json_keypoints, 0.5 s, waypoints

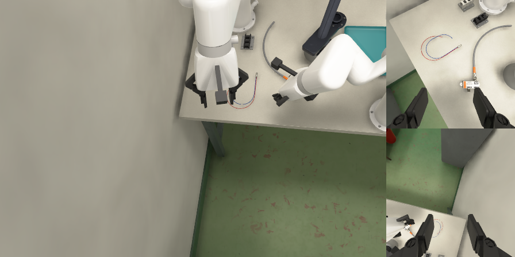R 476 2 406, 32 19 -93, 76 -63 13, 60. L 243 42 138, 1 -50 -87, -100 -2 0, 78. Camera 700 358 1247, -13 -38 -92, -68 71 -19
{"right": {"points": [437.2, -20.8, 517.3, 445.2, 27.6, 400.8, 505.9, -22.9, 411.2]}, "left": {"points": [242.4, 102.1, 242.6, 194.3, 41.3, 138.7, 292.3, 43.4, 138.3]}}

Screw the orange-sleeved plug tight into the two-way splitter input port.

{"done": true}
